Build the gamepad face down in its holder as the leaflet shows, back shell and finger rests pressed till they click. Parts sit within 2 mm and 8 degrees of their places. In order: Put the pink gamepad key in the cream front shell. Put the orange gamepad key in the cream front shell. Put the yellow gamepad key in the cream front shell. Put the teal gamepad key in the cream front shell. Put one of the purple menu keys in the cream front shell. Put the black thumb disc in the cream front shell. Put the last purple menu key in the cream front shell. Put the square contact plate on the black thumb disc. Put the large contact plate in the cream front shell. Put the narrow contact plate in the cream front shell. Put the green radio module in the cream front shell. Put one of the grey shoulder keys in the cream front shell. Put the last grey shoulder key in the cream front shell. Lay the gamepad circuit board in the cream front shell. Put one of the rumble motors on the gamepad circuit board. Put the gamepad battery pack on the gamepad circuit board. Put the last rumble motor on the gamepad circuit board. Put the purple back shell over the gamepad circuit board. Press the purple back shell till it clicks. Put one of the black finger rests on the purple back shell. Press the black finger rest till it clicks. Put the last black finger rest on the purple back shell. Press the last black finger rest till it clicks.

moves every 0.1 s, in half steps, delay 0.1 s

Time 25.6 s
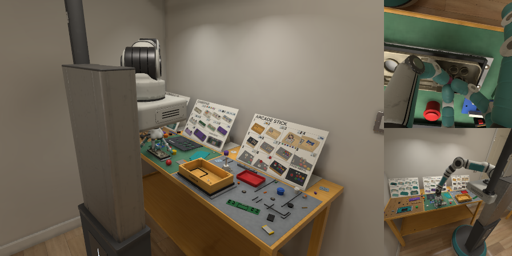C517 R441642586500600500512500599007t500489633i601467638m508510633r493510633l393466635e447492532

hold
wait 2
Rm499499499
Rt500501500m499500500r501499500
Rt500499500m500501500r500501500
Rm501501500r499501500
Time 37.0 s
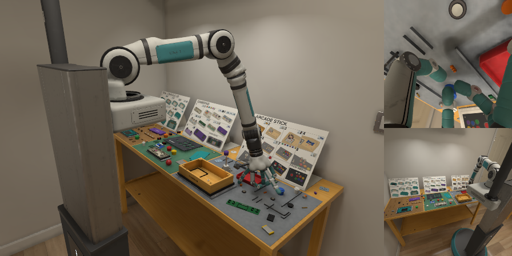C517 R578638477525595481581490557018t500483632i612463629m510514633r490514633l389464631e519487473

R502498488
R502498488
R502498488
R502498488
R502498490
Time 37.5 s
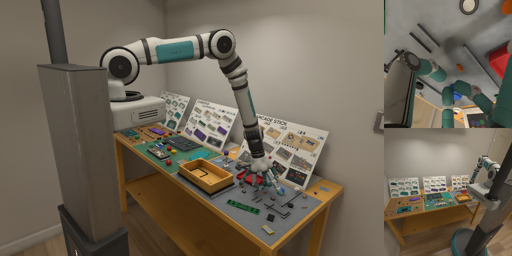C517 R580638474525595481581490557018t500483632i612463629m510514633r490514633l389464631e519487471

R502498490
R502498488
R502498488
hold
hold
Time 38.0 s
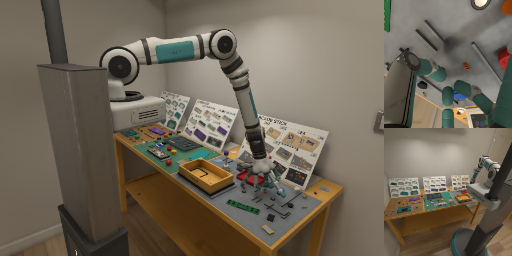C517 R581638471525595481581490557018t500483632i612463629m510514633r490514633l389464631e520488469

R497494501
R497488503
R496478505
R497470503
R497464501
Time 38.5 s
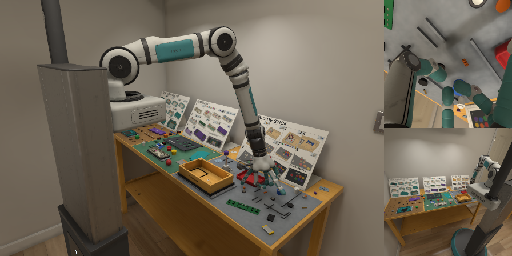C517 R581634472525595481581490557018t500483632i612463629m510514633r490514633l389464631e519485470

R498464499
R496478499
hold
R498498499
hold
R498498499499498502500
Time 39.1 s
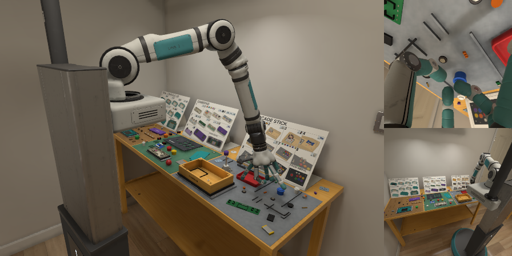C517 R580629472525595481581490557018t500483632i612463629m510514633r490514633l389464631e518480469

R493494502499490504500
R487492506498482506500
R484492509496470509500
R481494510496458511500
R479496511493448512500
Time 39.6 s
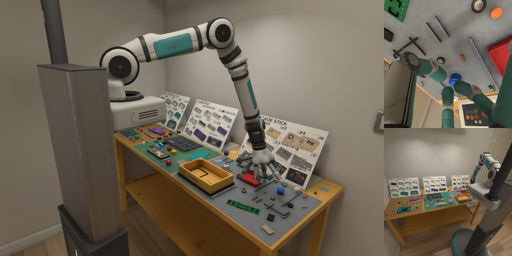C517 R578628473523596483573495568018t500483632i612463629m510514633r490514633l389464631e517478470

R479498511492444514500
R479500511494442515500
R481500510496440516500
R482498508497440514500
R484498509495440513500
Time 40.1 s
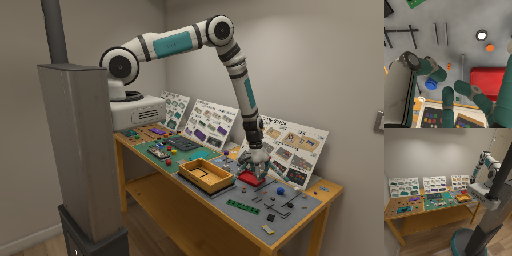C517 R573628477518598488529507596018t500483632i612463629m510514633r490514633l389464631e517477470

R484500509496440511500
R484502509498440512500
R482502508500440511500
R482502508500440511500
R482502508501440509500
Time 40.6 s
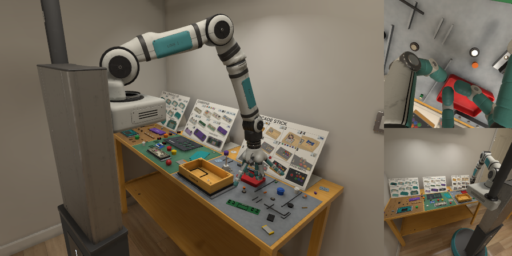C517 R569629480512599494472509596018t500483632i612463629m510514633r490514633l389464631e516476469

R484502509501438509500
R482504508502438507500
R481506510502440507500
R479506509502442505500
R481508510502444505500
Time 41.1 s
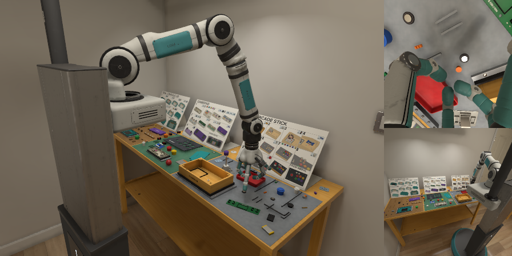C517 R564630482506600499424505565018t500483632i612463629m510514633r490514633l389464631e517476469

R481510510502452505500
R484512509503460503500
R484516507504472501500
R488520504502484501500
R493512502502492501500
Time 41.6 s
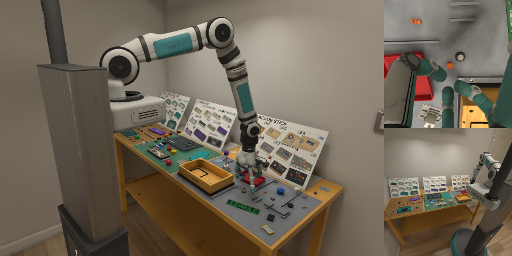C517 R560633485502600503405501531018t500483632i612463629m510514633r490514633l389464631e517479470

hold
hold
hold
R498510499
R499522497
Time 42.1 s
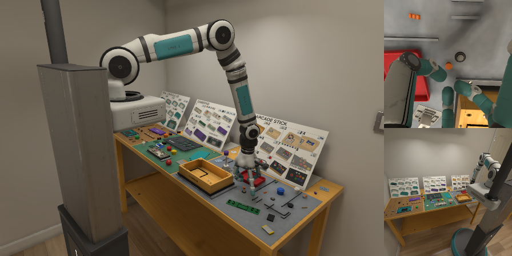C517 R559635486501600504403500526018t500483632i612463629m510514633r490514633l389464631e518480470

R499528497
R500528500
R498526499
R498520499
R498514499
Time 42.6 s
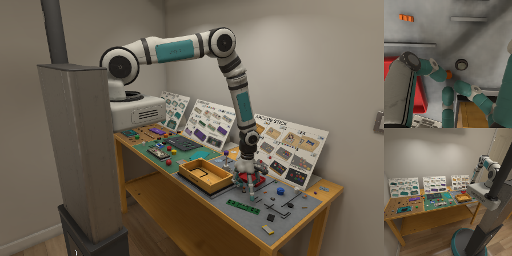C517 R559643486501600504403500526018t500483632i612463629m510514633r490514633l389464631e519487470

R500508500
R498504499
hold
hold
Rt500501500m499499500r501499500l498499498
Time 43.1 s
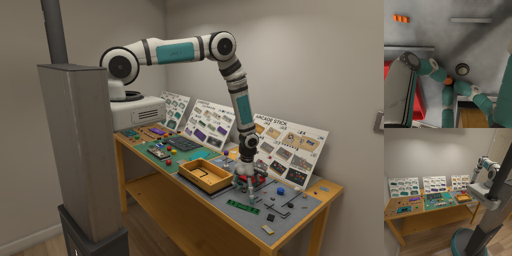C517 R559645486501600504403500526018t500483632i612463629m510514633r490514633l389464631e520489471

Rt500505500m497496500r503496500
hold
Rt500505500m497496500r503496500
Rt500505500m497496500r503496500
Rt500505500m497496500r503496500
R498500499t500501499m499499499r501499499
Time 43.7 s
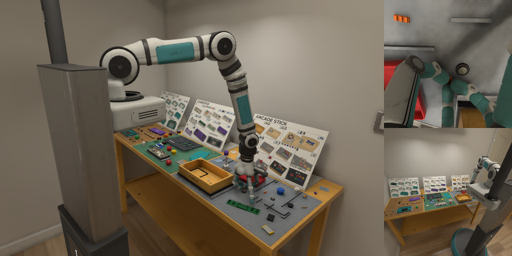C517 R559645486501600504403500526007t500489633i612463629m507510634r493510634l388464630e520489471

Rt500502497i497501503m499498497r502498497l501500501
R498502499i496501504l503501502
R498496499i495502504l504501503
R498492499i494502505
R498486499i494502505l506502504
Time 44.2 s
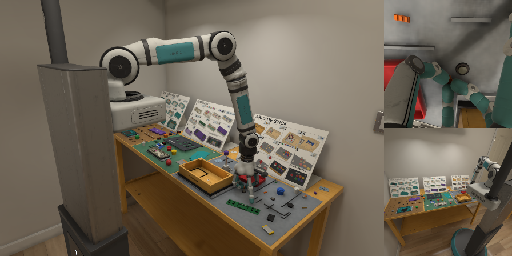C517 R559645486501600504403500526007t500489633i608465633m507509633r493510633l392465633e520489471

R498482499
R498478499i496501503l505502504
R498476499
R499476497
R499480497
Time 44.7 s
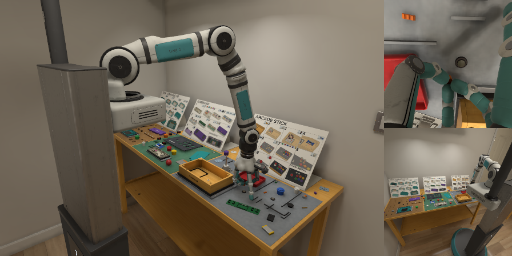C517 R559640486501600504403500526007t500489633i602467638m507509633r493510633l398467638e519485470

R498488499
hold
hold
hold
R496480500
R489460506500504500500
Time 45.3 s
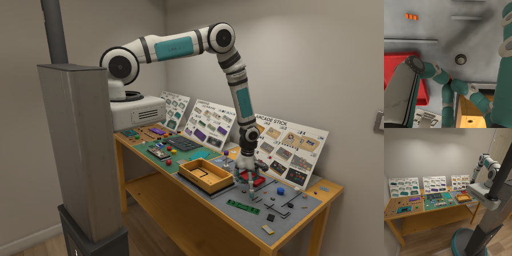C517 R559638486501600504403500526007t500489633i602467638m507509633r493510633l398467638e518482470

R472446521500510500500
R451442537499518502500
R434448554499528502500
R421460566499536502500
R413472569499542502500
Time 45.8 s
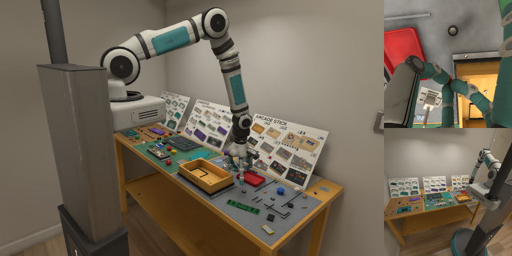C517 R549625493501600504408500539007t500489633i602467638m508509633r493510633l398467638e511469475

R411480570499548502500
R412486571501554503500
R412490571501558503500
R411496570499562504500
R411498570499564504500
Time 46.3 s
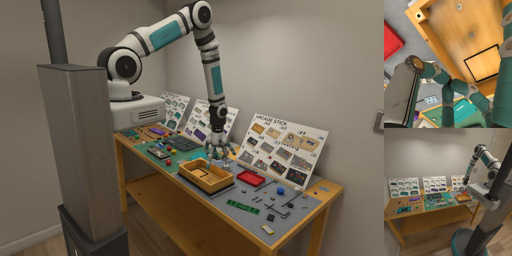C517 R526620513502600503435499576007t500489633i602467638m508509633r493510633l398467638e498461491

R412500571501568503500
R413502569501570503500m498499499
R414504567501568503500
R416506568499566502500
R416508568499568502500
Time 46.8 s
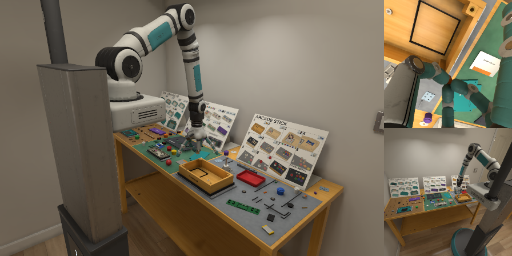C517 R501621533501600501493499600007t500489633i602467638m507509633r493510633l398467638e482461506

R415510570501570503500
R414512567501570503500
R413512569499568502500
R413514569500566500500
R413514569500562500500
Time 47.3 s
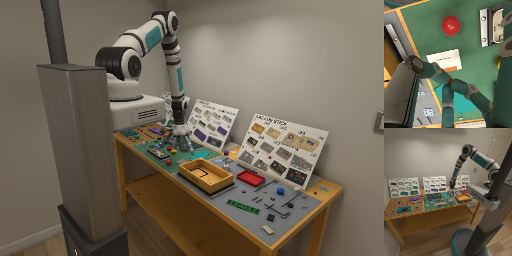C517 R478624553500600499554500584007t500489633i602467638m507509633r493510633l398467638e465466519

R414516567499560502500
R415516570502558501500
R416518568502552501500
R414520567500548500500
R420522563500542500500
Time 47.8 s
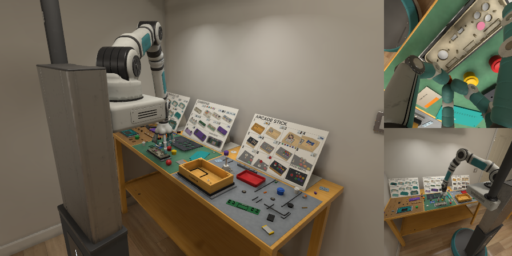C517 R454629573500600499590500543007t500489633i602467638m507509633r493510633l398467638e448476527

R429524556502534501500
R442522544501524503500
R457522533499518502500
R475524520
R489524506502504501500
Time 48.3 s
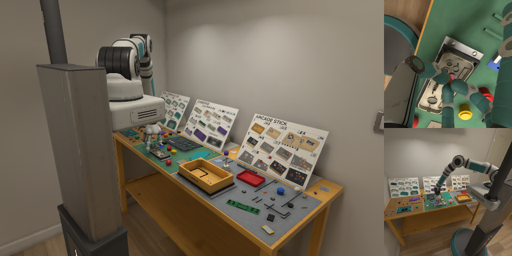C517 R436636587500600497599501515007t500489633i602467638m507509633r493510633l398467638e437489531

R498514499
hold
hold
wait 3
R501498496
R502496494
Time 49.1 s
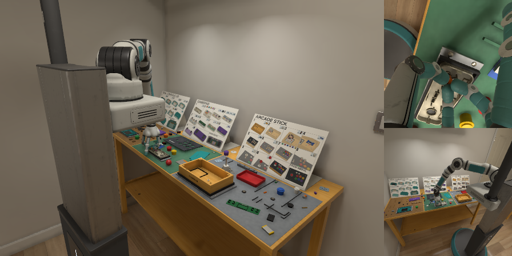C517 R435640588499600498599501513007t500489633i602467638m507509633r493510633l398467638e436493532

hold
hold
hold
R499504497
R499508497
R499506497
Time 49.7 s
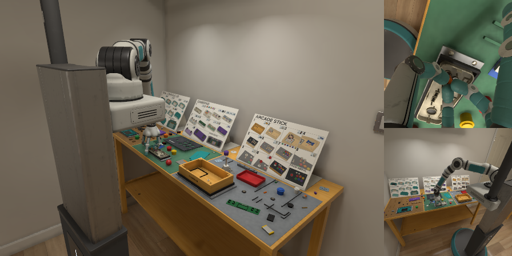C517 R435640588499600498599501513007t500489633i602467638m507509633r493510633l398467638e436493532

R499502497
hold
R501500496
hold
hold
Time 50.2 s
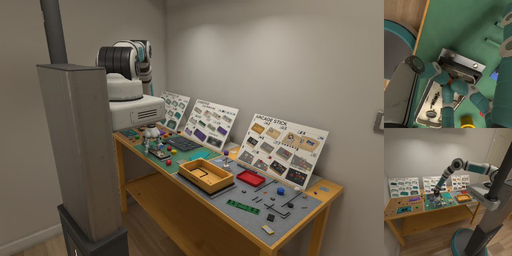C517 R435642588499600498599501513007t500489633i602467638m507509633r493510633l398467638e436494532

R499498497
hold
R499500497
hold
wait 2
Rt500501499m499500499r501499499
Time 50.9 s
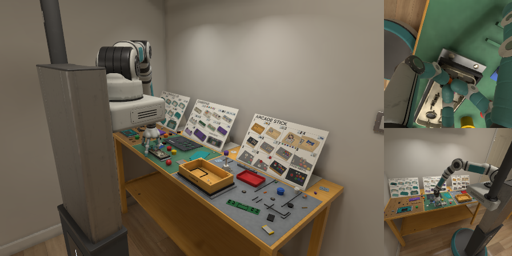C517 R435642588499600498599501513007t500489633i602467638m507509633r493510633l398467638e436494532

Rt500500501m500499500r500499500
Rt500499500m500501500r500501500
Rm501501500r499501500
Rt500498499i501500500m501502500r499502500l499500500
Rt500497500i506498496m502503500r499502500l494498496
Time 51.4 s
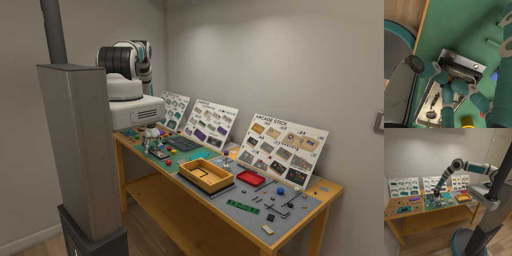C517 R435642588499600498599501513009t500488633i602467638m508510633r492510633l398467638e436494532

Rt500497500i506498495m501502500l494498495
hold
R501496496l496499497
R501492496i501500499l497499497
R501488498i501500499l494498494
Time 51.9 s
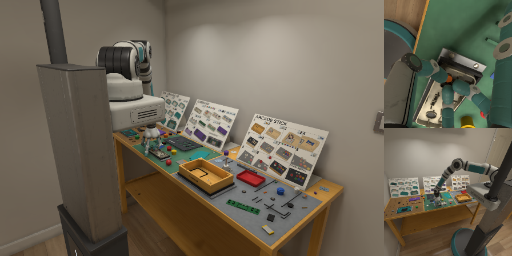C517 R435642588499600498599501513013t500485632i604466636m509512633r491512633l394466636e436494532

R499482497i503499498l493498494
R499478497l493497493
R499474497i505498496l494498494
R501474498i509497492
R501476498l498499498
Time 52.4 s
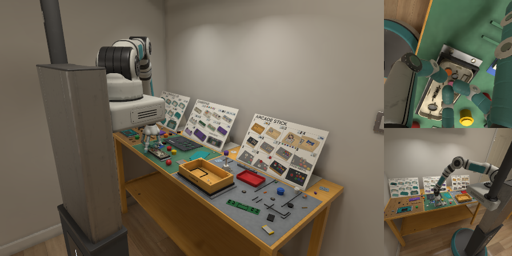C517 R435637588499600498599501513013t500485632i606465635m509512633r491512633l390464632e436490532

R501482498i504499496r500500499l498499498
R500490496i503499497
Ri503499497l496499496
Ri503499498
Ri504499496
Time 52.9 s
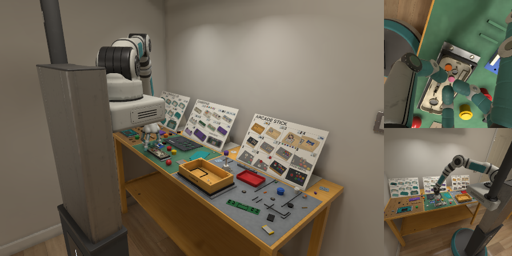C517 R435634588499600498599501513013t500485632i610464631m509512633r491512632l391464632e436487531

R505494491502496501500t500498500i502500498m501502500r499502500
R514486482502492501500
R526482465504484501500
R539486444506472502500
R549490433507462503500
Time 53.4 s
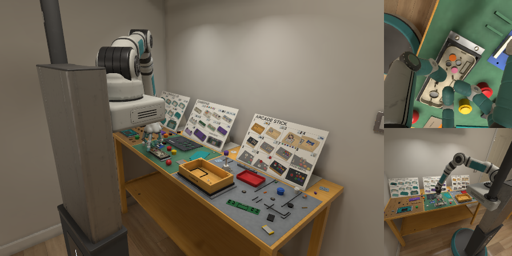C517 R439632583499600500597501523017t500483633i613464629m510514633r490513632l391465632e438483530

R553492428507454503500
R550496431507456503500
R545500440508464501500
R533504453504474500500
R524506466503484499500
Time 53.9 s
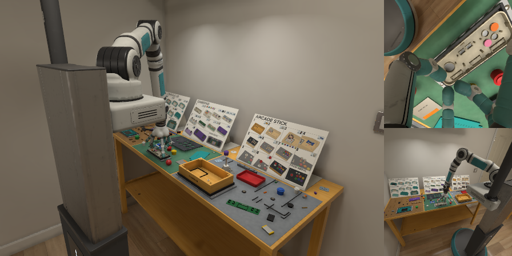C517 R452631566495600506583500556017t500483633i613464629m510514633r490514632l391465632e449474526

R513506477502492501500
hold
hold
R501498498
hold
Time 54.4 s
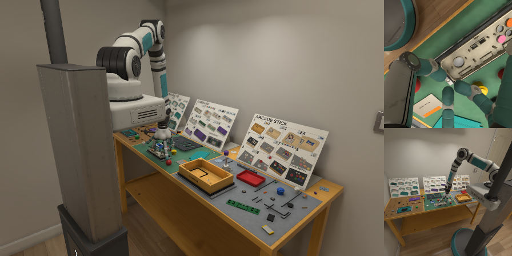C517 R454632563495600507579500561017t500483633i613464629m510514633r490514632l391465632e452473526

B500501500
B502506500
R499498497 B504514500
B505521500
B507528500
B509534500
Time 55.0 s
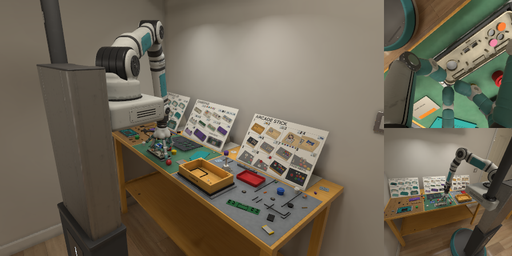C517 R452632567495600507579500561017t500483633i613464629m510514633r490514632l391465632e449474530

B510540500
B511546500
B513551501
B514556501
B515560500
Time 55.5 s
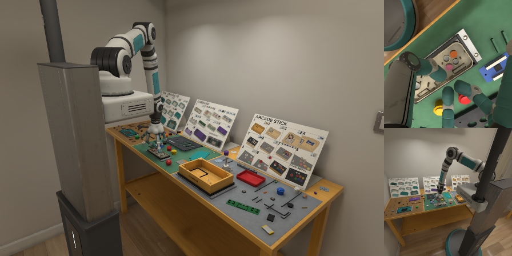C517 R439632587495600507579500561017t500483633i613464629m510514633r490514632l391465632e437473551

B516563500
B517565500
B517567500
B517569500
B517570500
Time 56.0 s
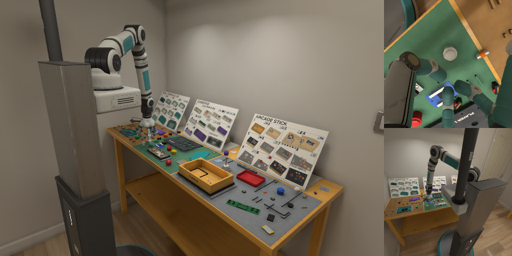C517 R421632618495600507579500561017t500483633i613464629m510514633r490514632l391465632e418473581

B518569500
B517568500
B517566501
B516564501
B515561500
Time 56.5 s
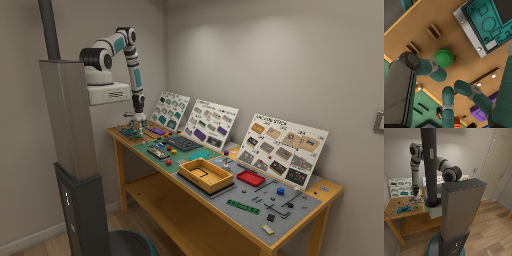C517 R401632652495600507579500561017t500483633i613464629m510514633r490514632l391465632e398473614

B514557500
B514552500
B512548500
B511542500
B509536500
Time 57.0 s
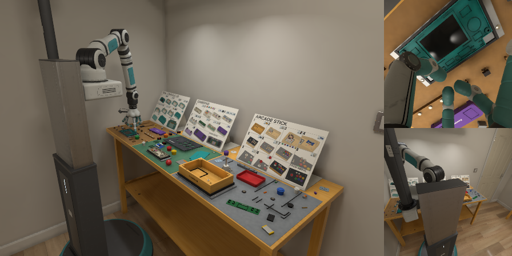C517 R384632679495600507579500561017t500483633i613464629m510514633r490514632l391465632e382473641

B507530500
B506524500
B504516500
B502509500
hold
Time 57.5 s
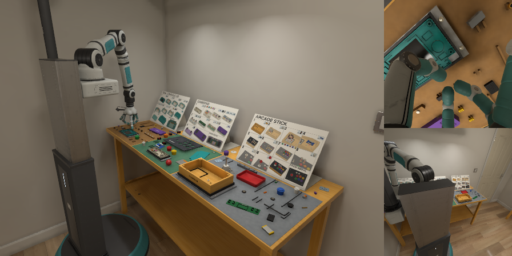C517 R376632692495600507579500561017t500483633i613464629m510514633r490514632l391465632e374473655

hold
hold
hold
hold
R512494507
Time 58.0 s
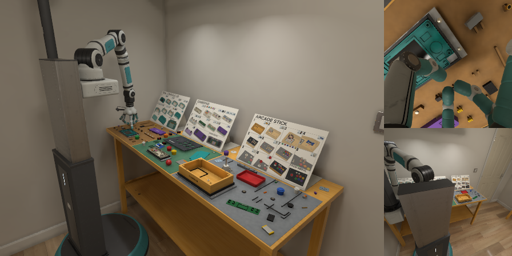C517 R376632692495600507579500561017t500483633i613464629m510514633r490514632l391465632e373473655

R529490518
R548490532
R562494544
R575496555
R582498560
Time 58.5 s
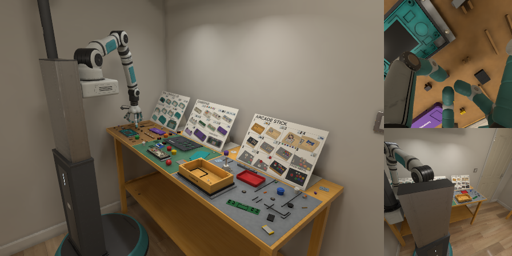C517 R385631700494600507579500561017t500483633i613464629m510514633r490514632l391465632e379475655

R586500561
R584502561
R581504557
R575506555
R564508546
